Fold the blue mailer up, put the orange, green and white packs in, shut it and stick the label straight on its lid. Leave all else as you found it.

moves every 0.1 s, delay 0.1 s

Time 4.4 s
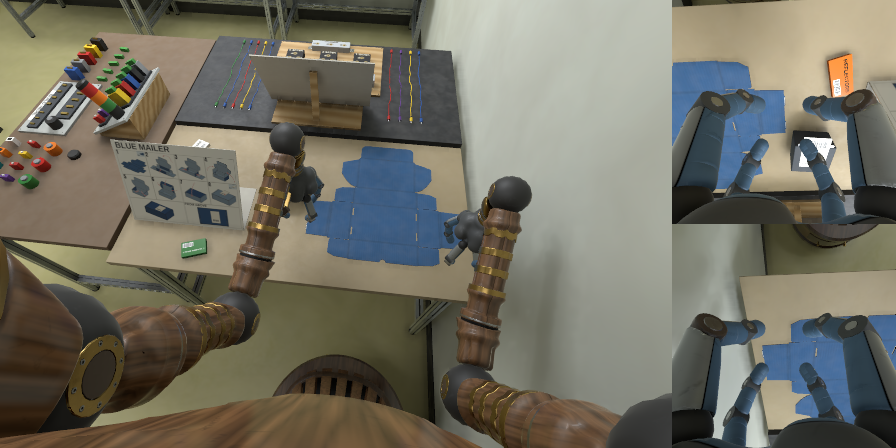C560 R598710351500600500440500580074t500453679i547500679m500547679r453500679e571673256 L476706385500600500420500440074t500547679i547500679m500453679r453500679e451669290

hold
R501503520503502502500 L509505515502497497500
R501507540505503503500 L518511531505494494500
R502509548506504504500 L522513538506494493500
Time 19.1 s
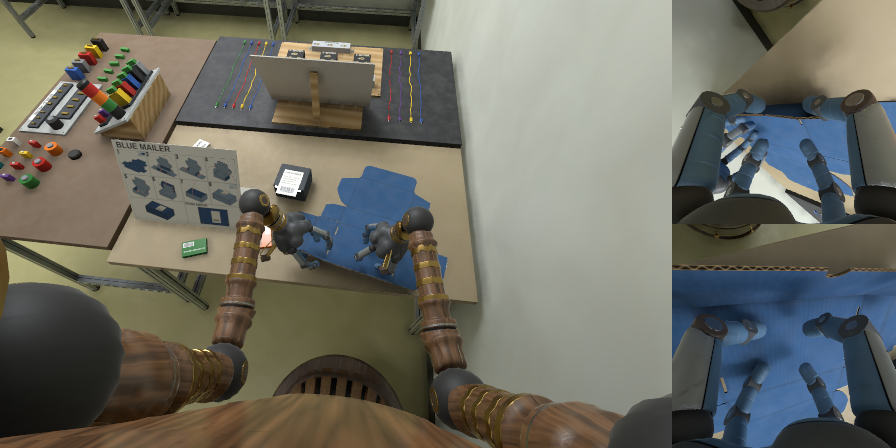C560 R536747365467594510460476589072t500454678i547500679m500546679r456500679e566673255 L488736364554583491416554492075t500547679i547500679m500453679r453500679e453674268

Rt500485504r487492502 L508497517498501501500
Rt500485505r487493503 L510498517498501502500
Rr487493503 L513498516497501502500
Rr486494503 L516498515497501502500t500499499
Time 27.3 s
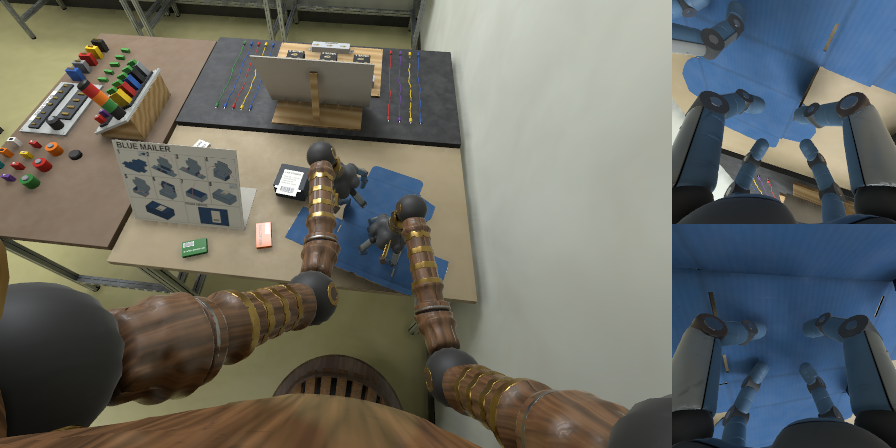C560 R541748373479597507459484590072t500455678i547500679m500546679r455499678e564672265 L521731415537591519431541440059t500532672i547500679m500453679r453500679e493657298

Rt500488504 L520521494501500492500t500522509
R497517497503500503500t500488505r492500503 L518515493500500493500t500510503
Rr491501503 L514516492500501495500
Rr491502503 L511516494t500502500
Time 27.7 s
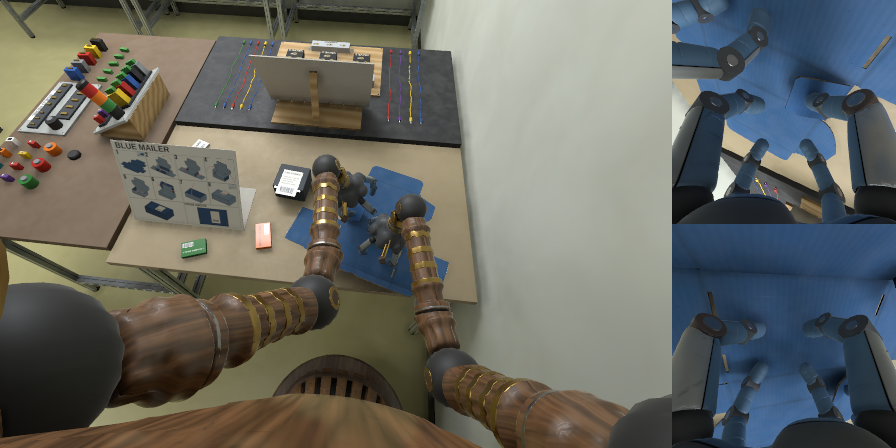C560 R541748371479598506460486590073t500454678i547500679m500546679r455498678e564672264 L530740411545587519434547441081t500554681i547500679m500453679r453500679e494657296

Rr490502503 L506510497500500498500t500499499
Rt500488504r490502503 Lt500498499
Rm500501500r489503503 Lt500499500
Lt500499500
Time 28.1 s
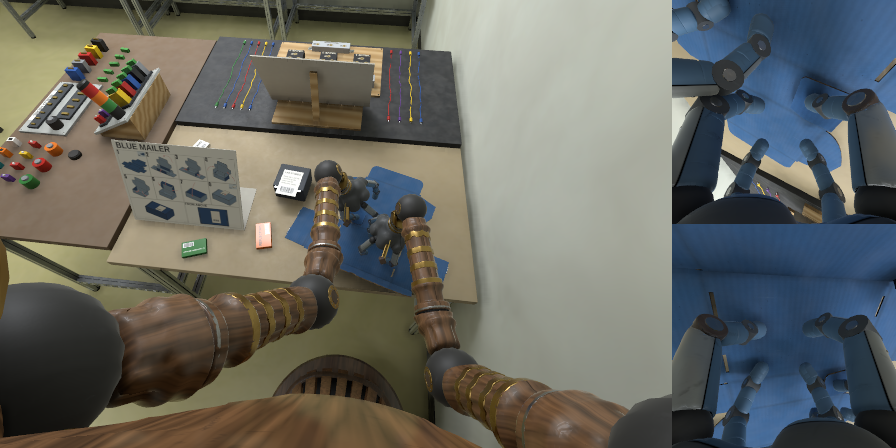C560 R541748372479598506459486590071t500455678i547500679m500546679r455499678e564672264 L531742410546587518435547441077t500550680i547499679m500453679r453500679e493657296

Rm500502500 L500497500501501500500t500498500i501501501
Rr488503504 L501482500503503503500i501502501
Rm500502501r487504504 L501466501504506506500
L496460501504508508500t500498499e507499496
Rm500499500 L486464502504507508500i499499499
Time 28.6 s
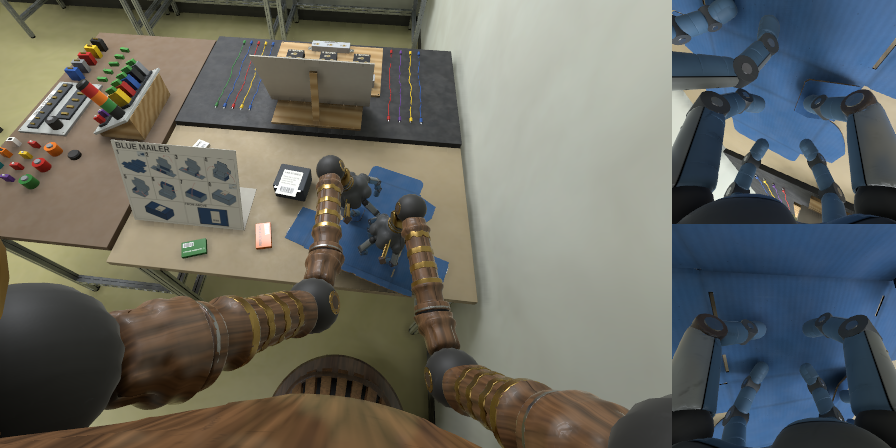C560 R541748372479598506460486590074t500454678i547500679m500548679r455498678e564672264 L531732410542589519428545447076t500548680i548501679m500453679r453500679e495657294

Rm500499500r486505504 L470477503503505506500
R496514497 L455491504502503504500
R496504497r485505504 L448499503502502502500
R493495496r485505504 L449501502503502502500e483507499
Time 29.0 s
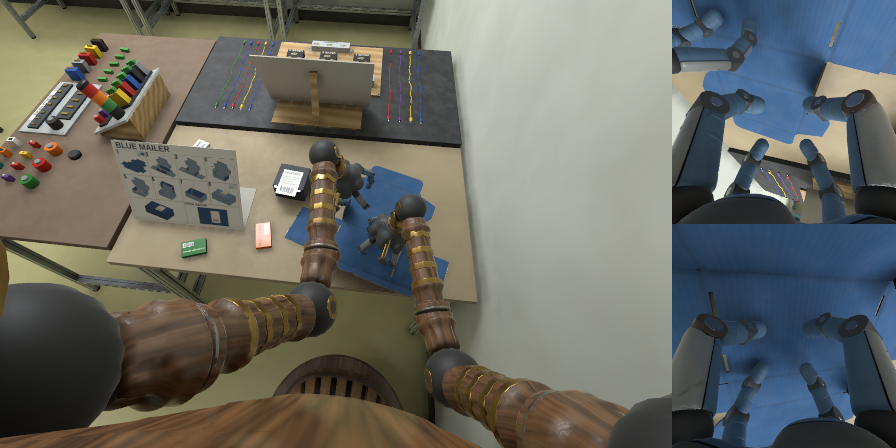C560 R540747371479598507460485590074t500454679i547500679m500547679r454500679e564672263 L516724411536591521421541454074t500547679i547500678m500453679r453500679e489660292

R486494492503503504500t500490502 L449504498502503502500e483506498
R480496489503505504500t500498500r497501501 L451507493502503502500e481507497
R483503491t500507498r508497498 L452513487501504502500e479509495
R490510495501501501500t500509497r511496497 L454517484501505502500e479508494
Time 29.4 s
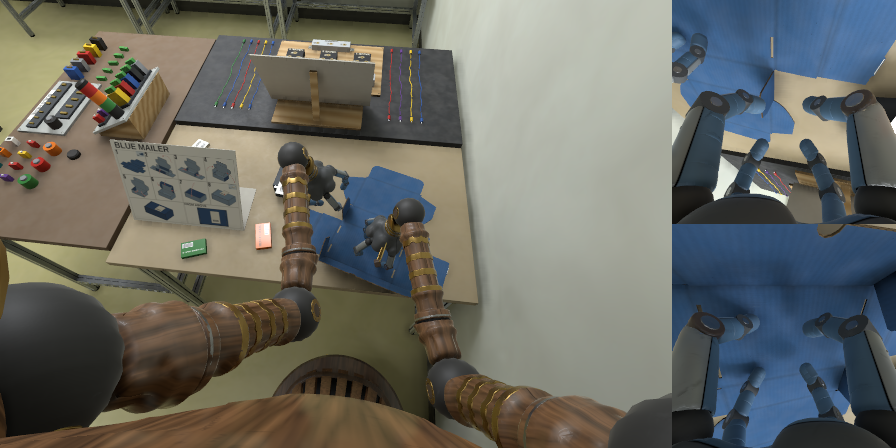C560 R534746367476596511464481591082t500445681i547500679m500547679r442504682e564673256 L492727408534592522418540460074t500547679i547500678m500453679r453500679e480664289

R496516498500501501500t500508497r511496497 L455520485501505502500
R498519500t500505498r508497497 L456521486500504502500
R499518500t500504500r505496499 L456522485500504502500
L461520486500505502500
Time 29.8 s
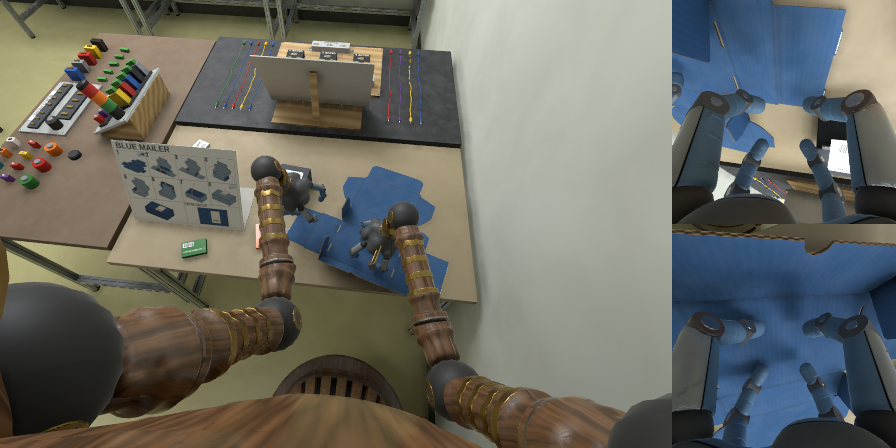C560 R533748368477597509465483592075t500453677i547500679m500547679r454503677e564673259 L475735403533592520414538465074t500547679i547500678m500453679r453500679e471668286

Rt500502502r501495501 L476512492
Rr500495502
R498515501t500502503r499494502 L501500501
Rt500502503r497495502
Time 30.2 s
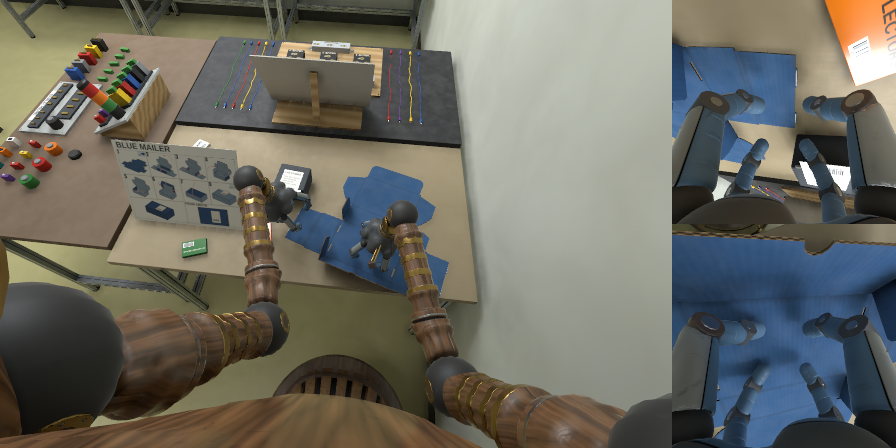C560 R534748368478597507465485593075t500453677i547500679m500547679r457501677e564672260 L467739400533593519413537469074t500547679i547500678m500453679r453500679e468669286

hold
Rr495495502
L501499500
Rt500501502r494495502
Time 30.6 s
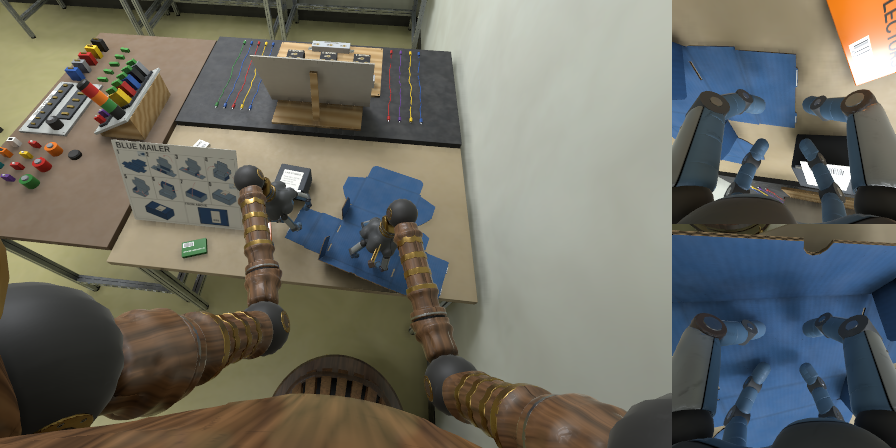C560 R533748368478597506465486592074t500453678i547500679m500547679r457500678e564672261 L467739400532593519413537468074t500547679i547500678m500453679r453500679e468669285

Rr493495503
Rt500501503r492495503
hold
Rr491496503
Rr490497503 L502507499
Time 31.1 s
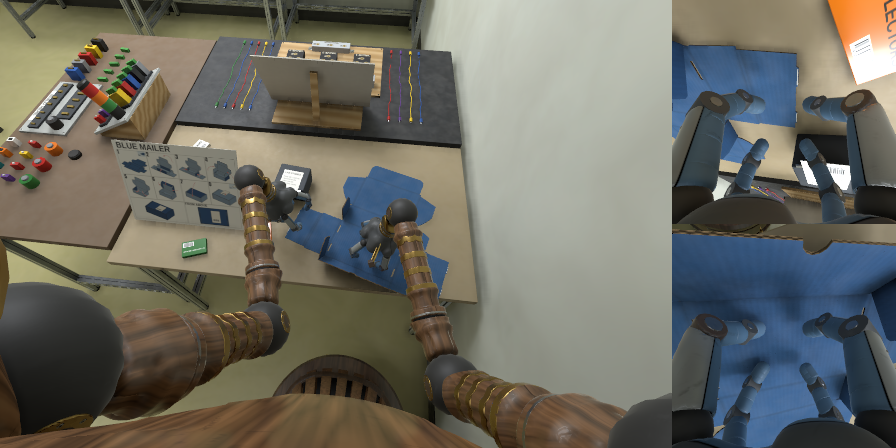C560 R533748368478597506464486592074t500453680i547500679m500547679r456499678e564672261 L467739400532593519413537468074t500547679i547500678m500453679r453500679e468669285

Rt500501501 L505519498
Rr489497502 L506522497
L505516497e501501497
Rr488498503 L504508497
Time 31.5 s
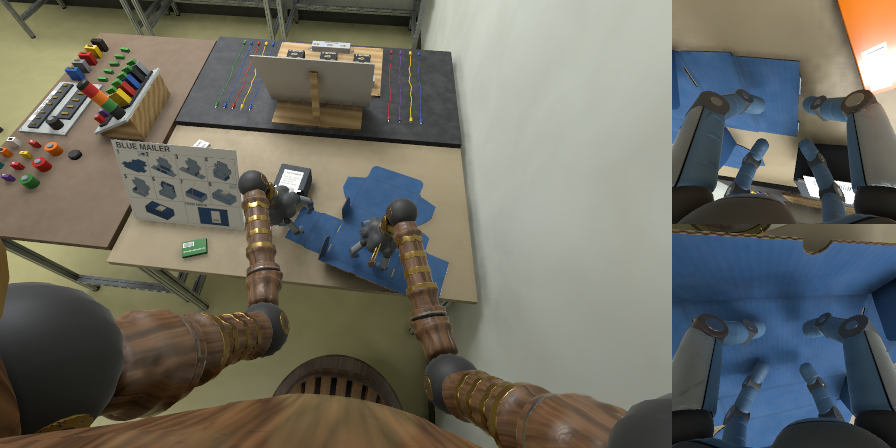C560 R533748368478597506464486592075t500453679i547500679m500547679r456499678e564672261 L469746399532593519413537468074t500546679i547500678m500453679r453500679e468669285

Rr488498503 L505504497t500502501
Rt500501501r487499503 L506503497t500504501
L507503497t500505502
Rr486499503 L505500498500499499500
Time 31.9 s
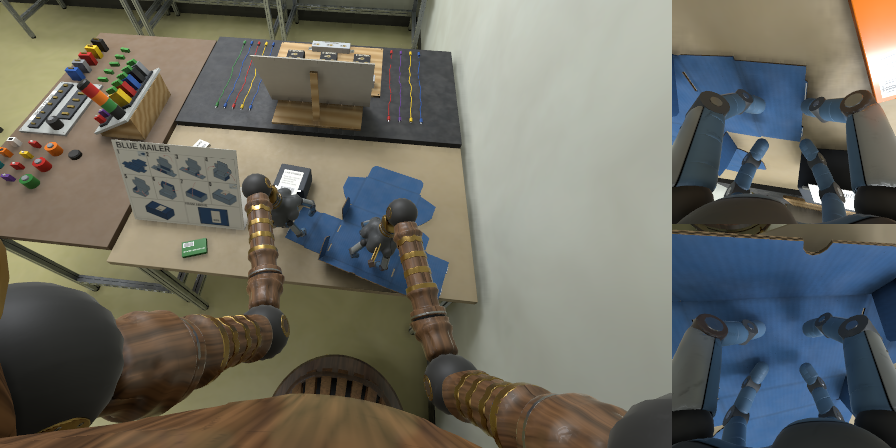C560 R533748368478597506464486592074t500453679i547500679m500547679r455499678e564672261 L471747398531593519412536468071t500544678i547500678m500453679r453500679e468670283

L504495498t500505502
Rr485500504 L504489497498497498500
L504482498497494498500
Rr484500504 L507479498496490497500t500499500
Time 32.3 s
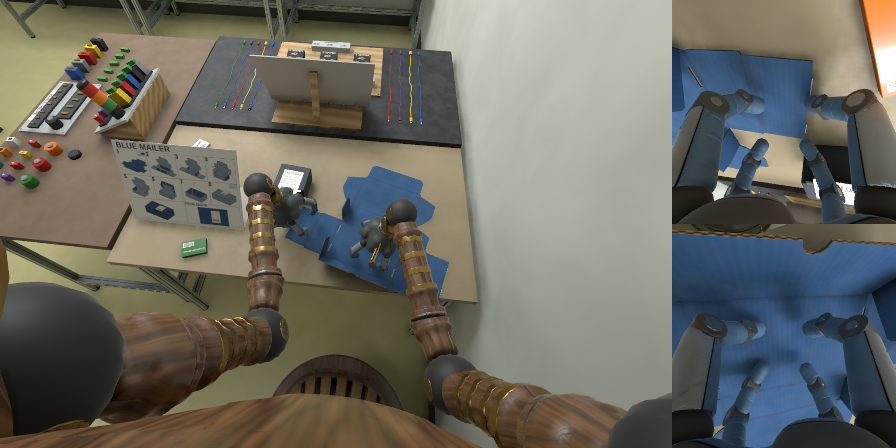C560 R534748368478597506465486592075t500453679i547500679m500547679r455499678e564672261 L472742398532593520414537465078t500551680i547500678m500453679r453500679e468670282

L511478497495486497500
Rr483501504 L516481495494486496500t500496499e509499497
L522487492494487496500t500495499
Rr483501504 L526499490495490496500
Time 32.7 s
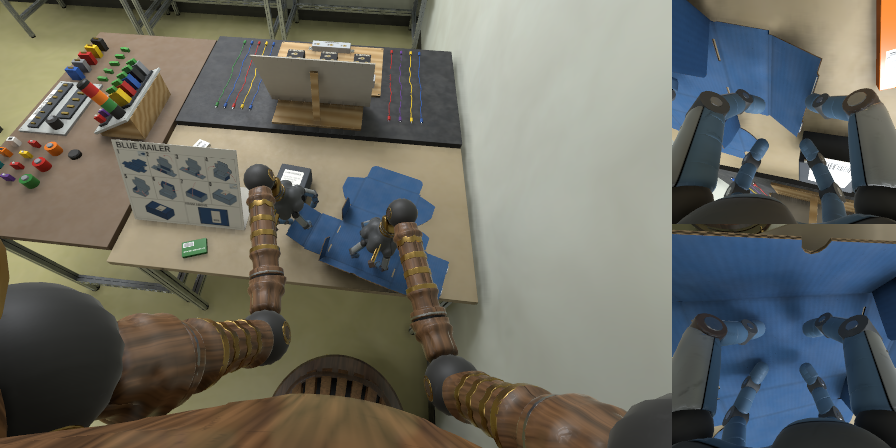C560 R534748368479597507464486592075t500453679i547500679m500547679r455498678e564672261 L476732398530593521423536448076t500549679i547500678m500453679r453500679e471670281

Rr483502504 L527513489t500497500
L525525492t500501502
Rr483502504 L520536497t500508506
L515543502t500518511
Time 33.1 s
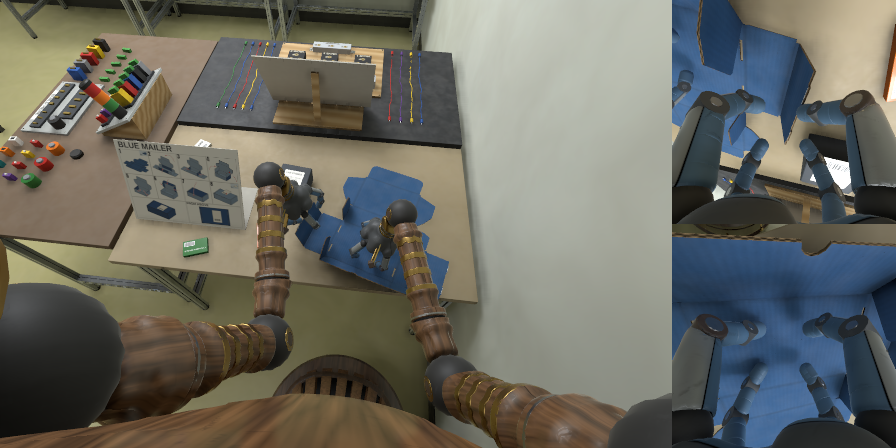C559 R534748370479597508464484592072t500455679i547500679m500547679r453500678e564673263 L481733396528594518424533444054t500527667i547500678m500453679r453500679e471670281

Rt500497502r483501505 L513546504
Rt500496502 L511528500t500521508r508496499
Rt500496502 L509511494t500522507r513495498
L508504493502503497500t500526508r515494498
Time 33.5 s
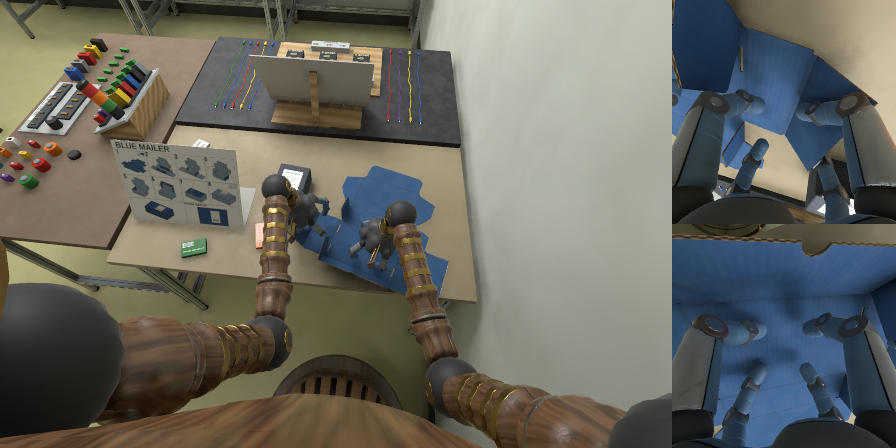C560 R533747368478597508465484592073t500455679i547500679m500547679r453499678e564673260 L486744394531593519427536442065t500538677i547500678m500453679r444505680e469671277

Rt500496502 L504497495501506496500t500526506r515493497
L503491495500508496500t500524504r518492497e501499501
Rr482503505 L504487496500508496500r522491495
Rt500496502 L505485495500509496500t500517501r527487494
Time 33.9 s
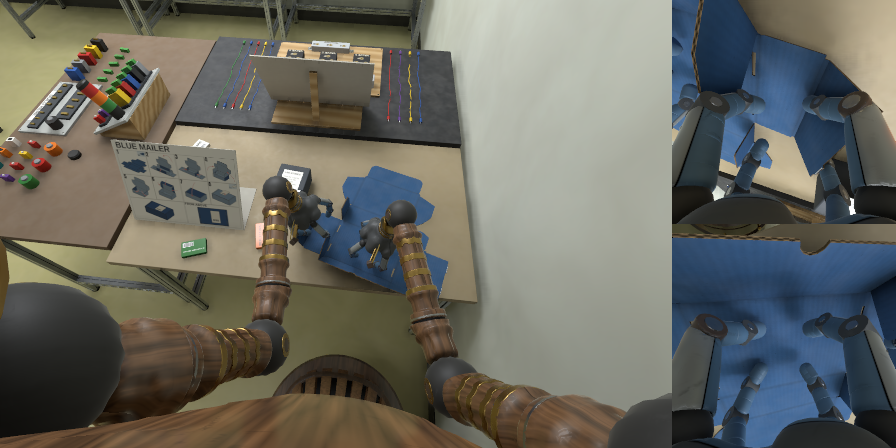C560 R533748368478597508466484593074t500454679i547500679m500547679r454498678e564672260 L488741392535592517426538445077t500550682i547500678m500453679r438509681e470671277

Rr482505506 L506485494500511496500t500513500r530484493
L508485493500512496500t500510499r535482492
L511486493500513496500t500507498r540480490
Rr481507505 L513488492500514495500t500504498r545478488
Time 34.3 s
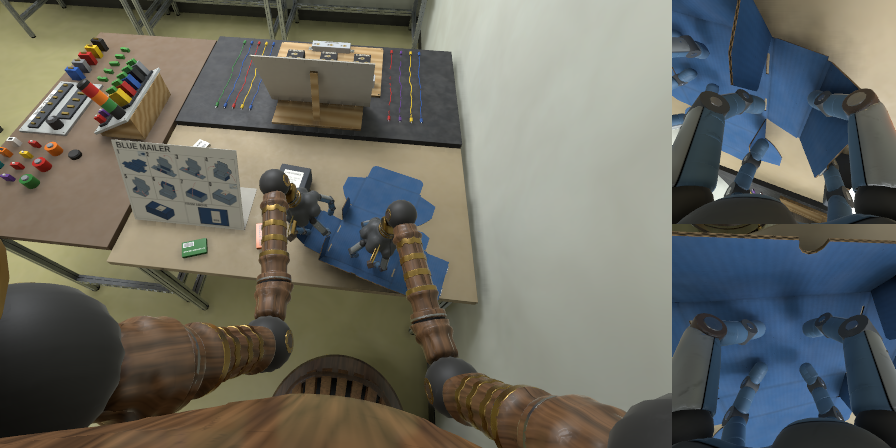C560 R533748368479597509466484593075t500453679i547500679m500547679r454497679e564673259 L491734390540591511424540448082t500554681i547500678m500453679r432512681e471670279

L515489491499515494500t500504499r549477487
Rr481508505 L517490490499517494500t500505499r554475485
L519491489499518494500t500505499r559473482
Rr481509505 L517496489499517494500t500505499r564472480
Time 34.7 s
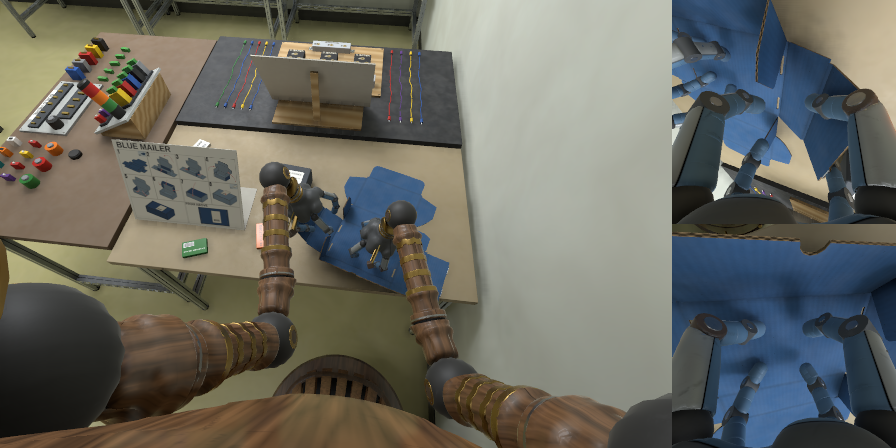C560 R534748368479597509466484593074t500453679i547500679m500547679r453497679e564673259 L494729389542590507422540452076t500549680i547500678m500453679r428513680e474669280

Rr481510505 L513501491r565471479
Lr565470478
Rr481511505 Lr565470478
Rt500496502r481512505 Lr564469478
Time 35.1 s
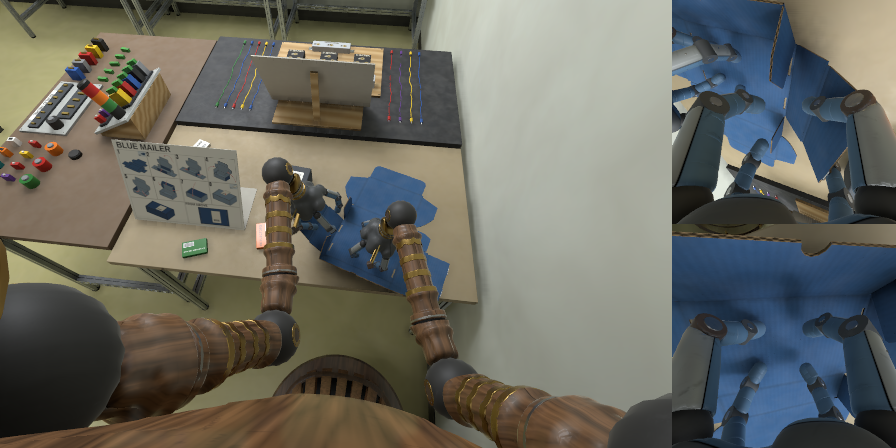C560 R534748368480597509466484593074t500453679i547500679m500547679r453497679e564673259 L495727388542591506422539451073t500546678i547500678m500453679r430511679e474669281

Lr563468478
Rr481513504 Lt500510501
Lt500511501r562467477
Rr481514504 Lr562466477
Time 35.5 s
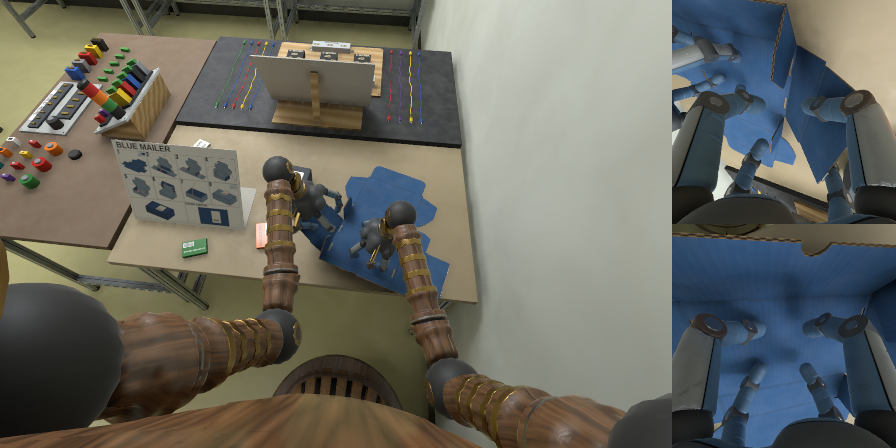C560 R534748368480597509466484593074t500454679i547500679m500547679r453498679e564673259 L496727388542591505422538450073t500545679i547500678m500453679r431509679e475669282

Lr561466477
Lr561465477
Rt500495503 Lt500512501
Rr482510505 Lt500512500
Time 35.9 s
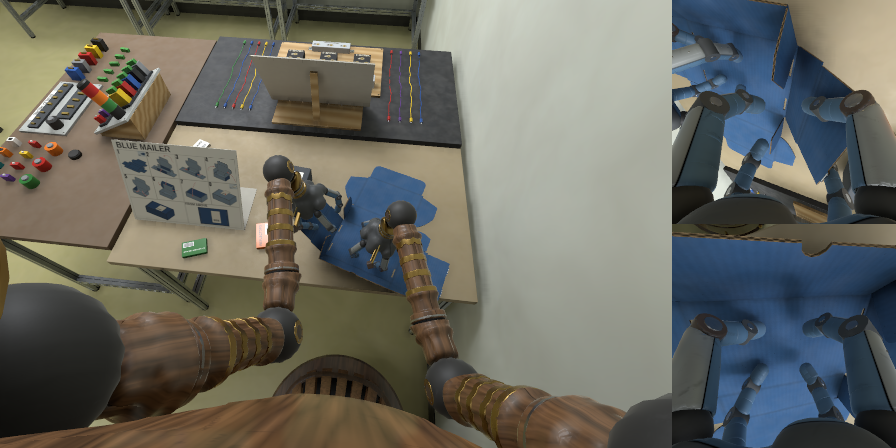C560 R534748368479597509466484593074t500454678i547500679m500547679r452502679e564673260 L496727388541591504422538450073t500545679i547500678m500453679r434507678e476668283

Lr559469478
Rr482507505
Rt500495502r483506504 Lt500514501
Lt500515501
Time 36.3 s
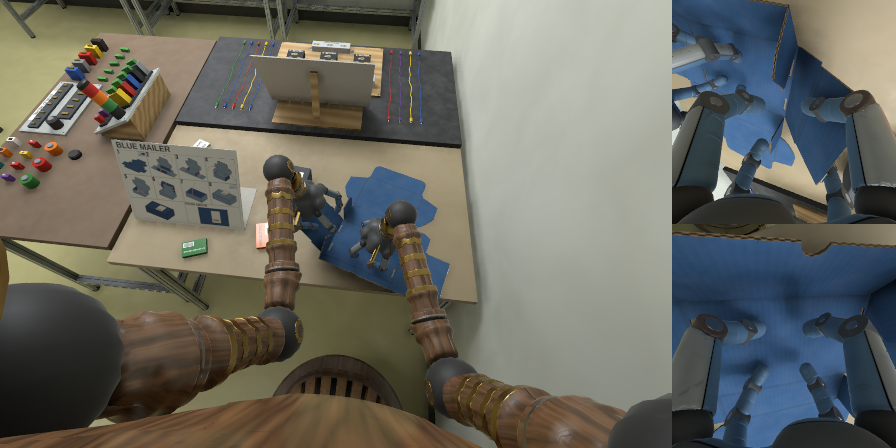C560 R534748368479597509466484593074t500453679i547500679m500547679r452503679e564673260 L496727388541591503422537449072t500544678i547500678m500453679r435507678e476668283

Rr483505504 Lr558469478
Rt500495502r483505504 Lt500515501
Rr483505504 Lt500516501
Rr483504504 Lr557469479
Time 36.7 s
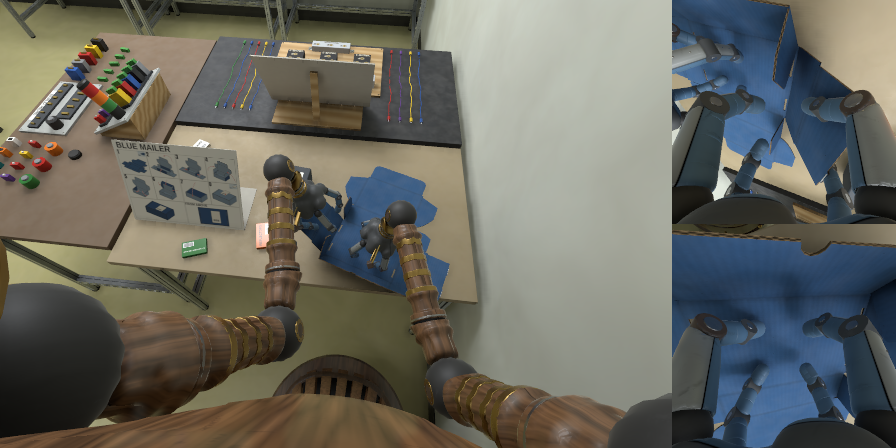C560 R534747368479597509466484593075t500452679i547500679m500547679r452502679e564673259 L496727388541591503422537449072t500545679i547500678m500453679r436507678e476668283

hold
Rr484504504 L502508495t500516501
Rr484503504 L493507499t500517501
L485501502
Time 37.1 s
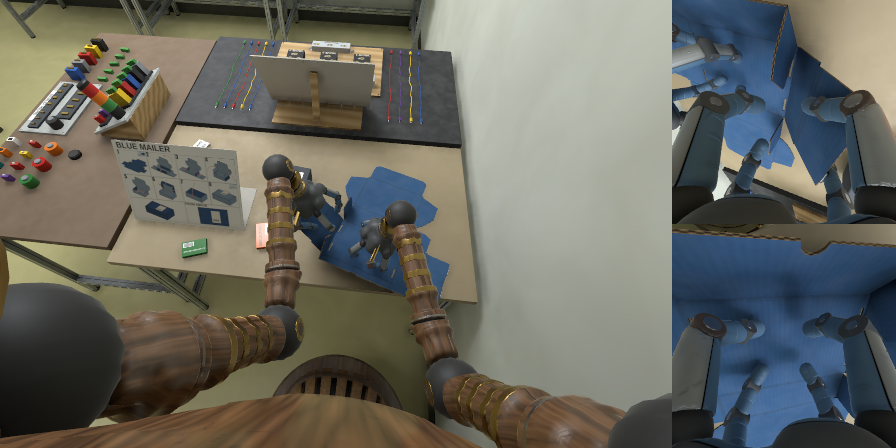C560 R533747368479597509466484593076t500452679i547500679m500547679r452501679e564673259 L493728389543590502423538449072t500545679i547500678m500453679r436504678e476668284

Rt500497502 L481490504r556469479e498497514
R499517498 L480476504t500519501r555470478e499496513
R499517497r483502506 L481464504t500521502r553474477e498497511
R500518496r480500507 L481458504t500523504r552477476e497498509
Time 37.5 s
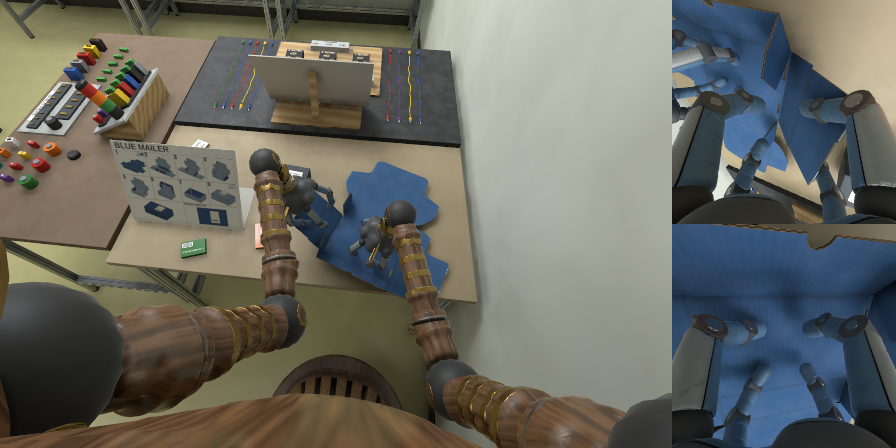C560 R532746369479597512466482592070t500457678i547500679m500547679r461508675e563673258 L487721390546589499422540451070t500543676i547500678m500453679r443495682e477666289

R502519495t500491503r474498509 L481457503t500523504r550479474e497498509
R503521493t500488504r469493511 L482459504t500522504e498497508
R503523492499496503500t500486505r464490512 L485465504t500522504r551480473
R504526492498495502500t500486504r462490510 L487469505r552481473e490502503
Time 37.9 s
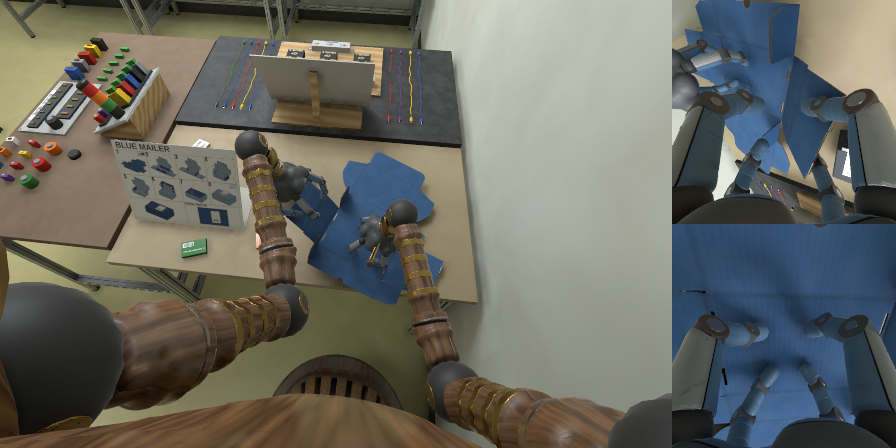C560 R531743370476596514464478590069t500458678i547500679m501547677r465511675e564673257 L483708390547588495421539453072t500544677i547500678m500453679r440496683e478663295

R504528491497495501500t500486504r461488510 L486472505r553481473e476507499
R504530490496494501500t500486504r459487509 L487479504t500524504r554481473e477508495
R502527490495492501500m495498502r461487507 Lt500524504r554480473e486506493
R501524490495491501500m496499502r463488506 Lt500525505
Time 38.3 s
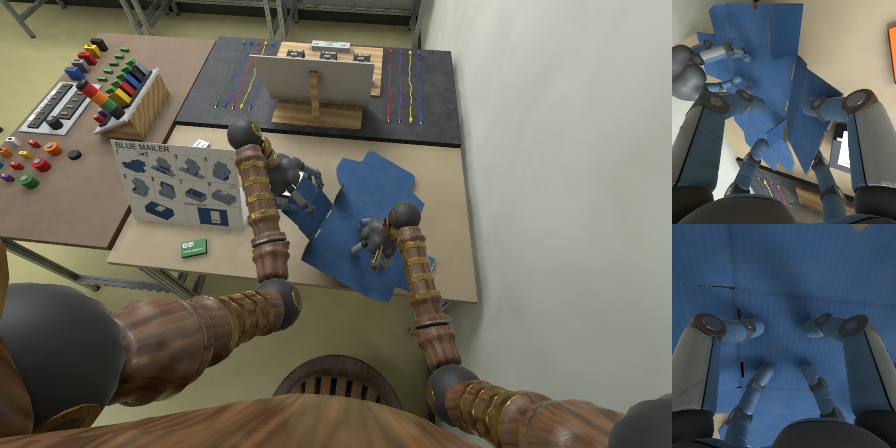C560 R533744368475596513457477587078t500450680i547500679m501547678r458505677e565673256 L480703391546589495420538453072t500545677i547500678m500453679r438499683e474664296

R501525488495490501500t500494501r463487506
R501525488495490501500t500496500m499499502r463486505 Lt500525505r555480474
R501525487494491501500t500498500m502498502r464485505
R500525487493492501500t500501500m503497502r464484505 Lt500525504r555479473
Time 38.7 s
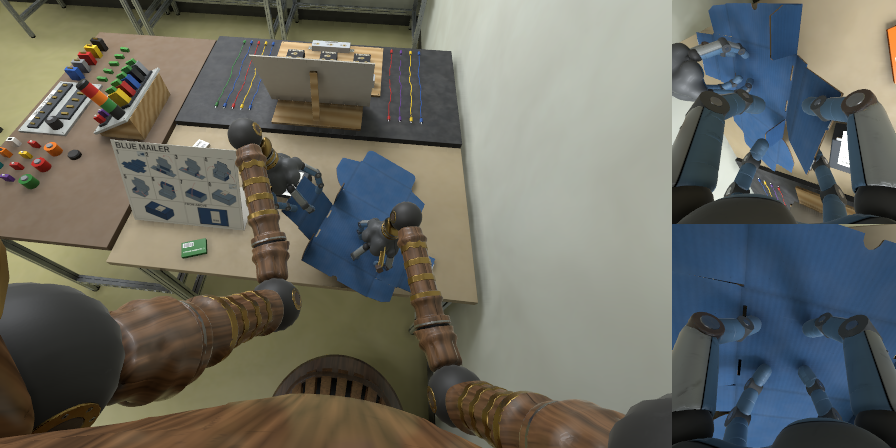C560 R533744366474596512445475580085t500445681i547500679m493550679r454504677e565673255 L480703390545589495420538453073t500546678i547500678m500453679r438500684e474664296

R500524488493493501500t500504499m504496502r465484505 Lt500525504
Rt500506498r466483505
Rt500506498m510495501r467483505
Rt500504499m511495501 Lt500524504
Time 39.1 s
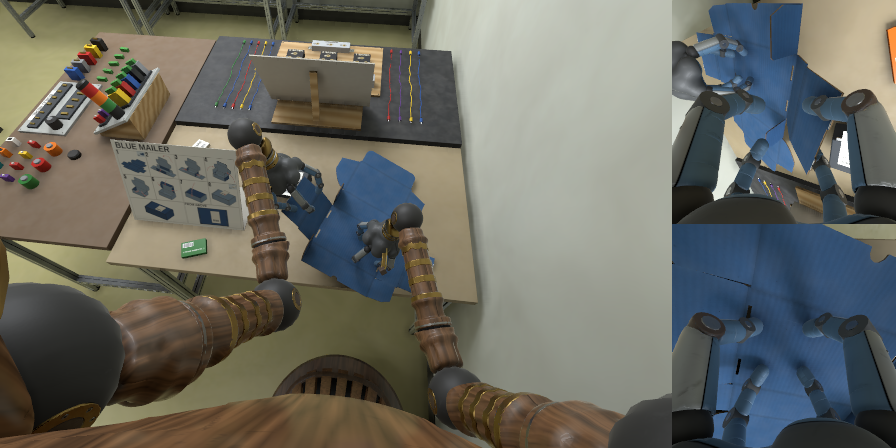C560 R533744366474596512442475577078t500451679i547500679m492549679r452502677e565673255 L480703390545589495420538453074t500546678i547500678m500453679r438500684e474664296

Rm512495501r469484505
R500524490m509495500r470484505 L497494501
R502524490491498500500m510496500r471483505 L497497499510506496500
R504523489492496498500m510497500 L496501495509505495500
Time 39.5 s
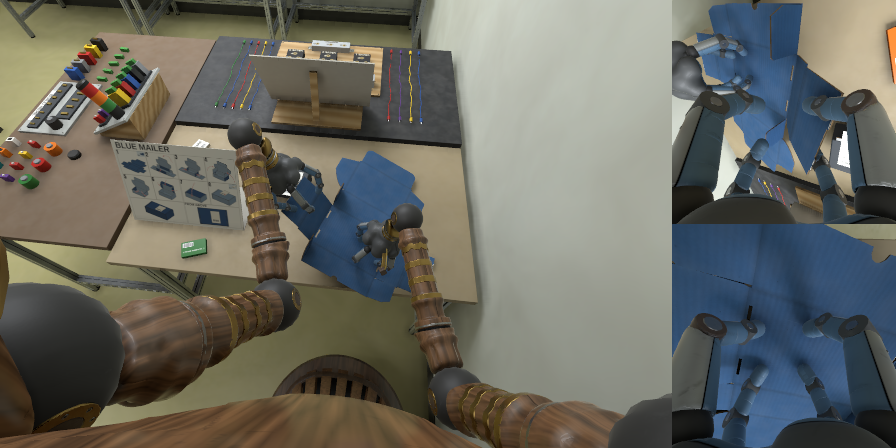C560 R533744366475596511441475577073t500453679i547500679m499545679r452502677e565673255 L480703390545589495421538452074t500546678i547500678m500453679r438500684e473664295

R507522489492496497500m508498500r472482505 L495505492508503493500
R509521490492496497500m505499500r472481506 L496508489507502493500
R511520490493496496500m502500500r472481506 L498510487506501493500
R513518491495496496500m498502500r472481506 L500512485505499492500r554480474
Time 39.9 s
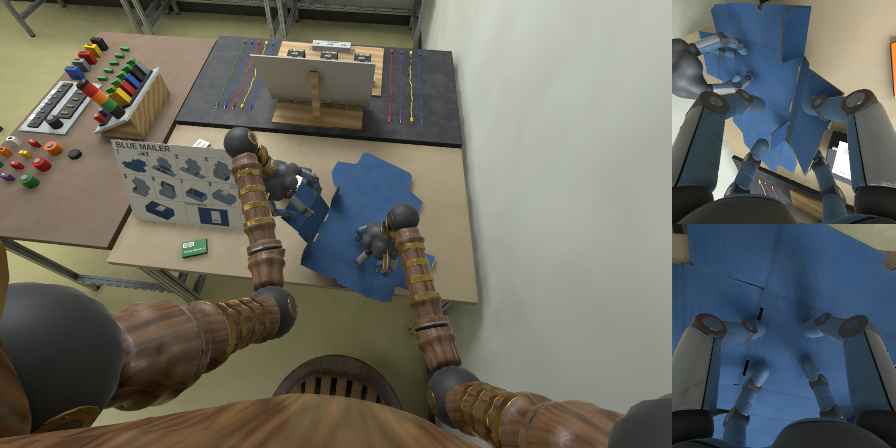C560 R536746364482598509434482573071t500453679i547500679m507544679r455502677e565673255 L480708386550587496426540446074t500547678i547500678m500453679r440498683e471667290

R514516491495496496500m494503500r471480506 L500514484504498492500
R515516491495495496500m494503500 L500515483503498492500t500523504r551483474
R515515492496495496500r470483506 L501516482502498492500
R515515492496496496500t500497501m498501500r470486506 L503517481502498492500r550485475
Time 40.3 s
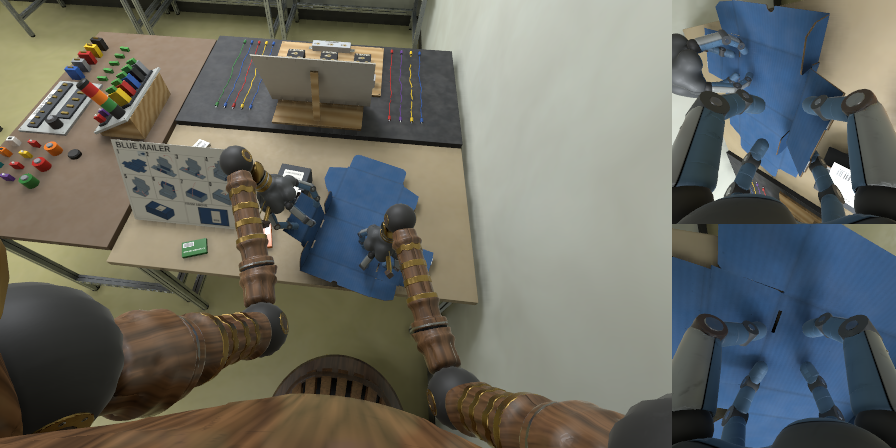C560 R541747362492599508426489566072t500455678i547500679m501547679r454493678e565673254 L480715379557582498436542435074t500547678i547500678m500453679r444495681e466670282

R516516492496496496500t500496502 L504517481502499493500
R514516491495495497500t500497501r472492505 L503515482502499493500t500522504r549487476
R514516491494496498500r474495504 L503516483503499493500r549488476
R514516492494497499500t500497501r475495504 L503516484503499494500t500527506r549493477
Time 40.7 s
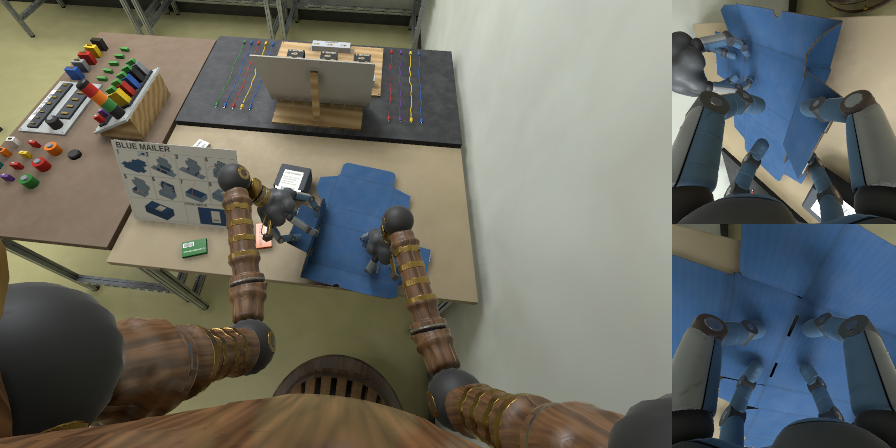C560 R545748361499600506421495561074t500454679i547500679m500547679r452495679e565673254 L481721373562578497445541428067t500540676i547500678m500453679r444489681e460673274

R513515492494497499500t500497501r475492504 L503515486504499495500r550496477
R512514493494498499500r475493504 L502513488505499496500t500531507r550497477
R509513494r476494504 L501509493503496497500t500532507r550498477
Rr478495504 L500507496500492499500t500534507r550500477
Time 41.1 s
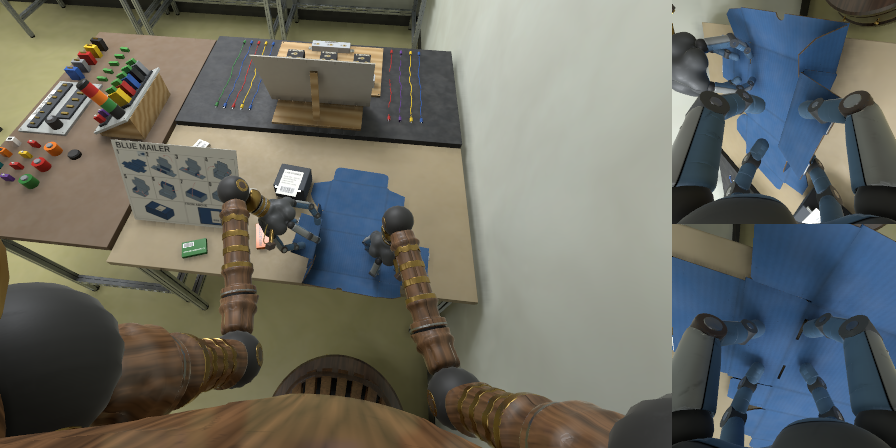C560 R547749360501600503418499558075t500453679i547501678m500547679r447495680e565673255 L483724370566575496452538421067t500540676i547500678m500453679r444489681e455674270

Rr482496504 L499505498498490500500t500534507r549501478
Ri500498501r485496503 L499504499496488500500r547502478
Rr487497503 L498505498495487500500t500533507r543504479
Rr488498503 L498505496495487501500t500533506r538505480
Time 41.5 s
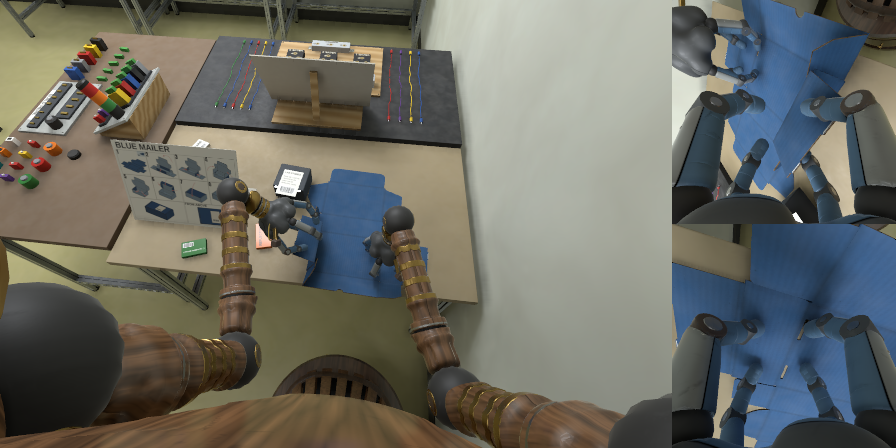C560 R547749359501600503419499558075t500452679i547501678m500547679r445495681e565673255 L483724370567574498468526409071t500544678i547500678m500453679r459489678e454674269

Rr490499503 L498504495494488502500r532506482
Ri500497501r491500502 L497504495493488502500r528507484
Rr493501502 L497505496492488501500t500525503r522508487
Ri499496502r495501502 L498505496494490501500t500518502r515508492
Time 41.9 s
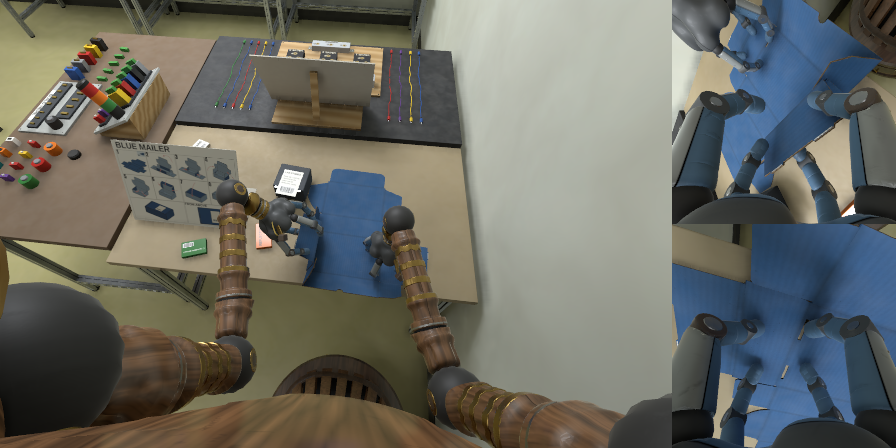C560 R547749359501600503419499559075t500452679i548502678m500547679r445496681e565673255 L482724370567575499488510401091t500564682i547500678m500453679r477492668e452674268

Rt500499500r496502502 L500503497498495501500t500506500r505507498
Rr498503502 Lt500497500r497504503
Ri499495501r500503501 L500500498t500491499r491505506
Rt500501500r501503501 Lt500487498r487505507
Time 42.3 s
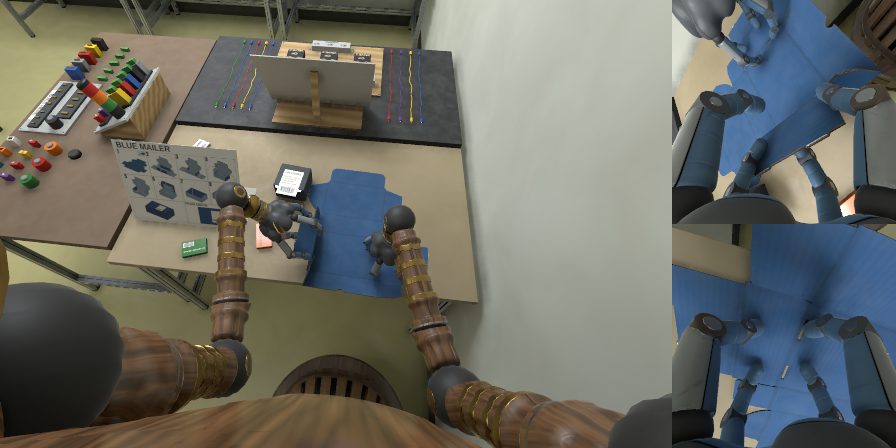C560 R547749359500600502419499559076t500451679i547502679m500547679r445497681e565673256 L482725370566575501492507401094t500567682i547500678m501453679r477499669e450674266

Rr503504501 Lt500484497m498500499r484504507
Ri499494501r504504501 Lt500486497m499500499r484502506
Rt500501500r505504500 L502500499t500490498r485501505
Ri499493501r506505500 Lm501500500r488500503
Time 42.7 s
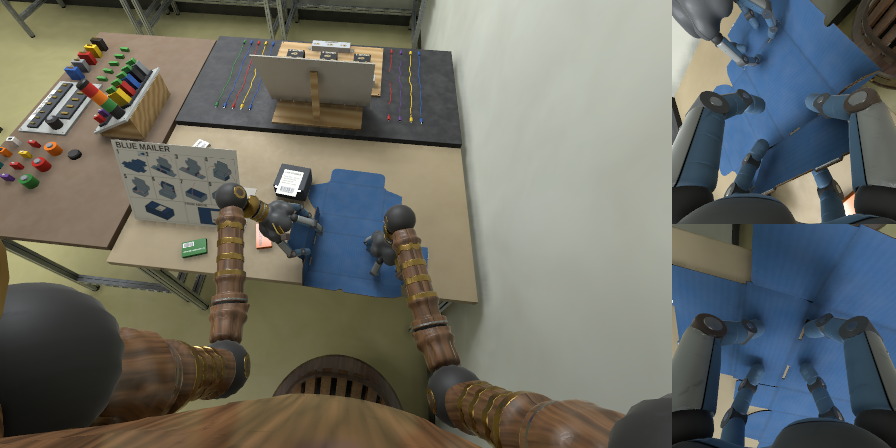C560 R547749359500600502420499559075t500452679i548502679m500547679r446498681e565673256 L482725370566575501492508401077t500549679i547500678m499453678r458502678e449674266

Rr507505500 Lr491499502
Rr509505499
Rr510505499 Lr497498501
Ri499493501r511506499
